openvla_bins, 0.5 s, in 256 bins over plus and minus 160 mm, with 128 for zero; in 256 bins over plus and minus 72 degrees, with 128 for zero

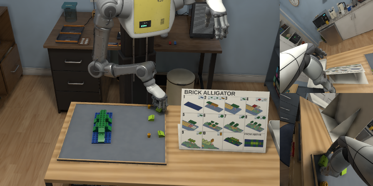R 110 81 1928, -1 81 58, 74 40 -54, 24, tips 14 23 134, 16 79 135, 7 47 80, -11 43 71. L 322 -279 1539, -1 81 59, -36 -55 76, 104, tips 9 10 133, 25 -112 135, 6 -113 135, -11 -113 131. Base. Camera 1222, 1 -81 -58

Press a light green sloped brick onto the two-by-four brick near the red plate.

128 128 128 128 128 128 29 129 136 128 128 122 129 128 128 128 128 128 128 128 128 128 128 128 128 255 128 128 128 128 128 128 128 128 128 128 128 128 128 128 128
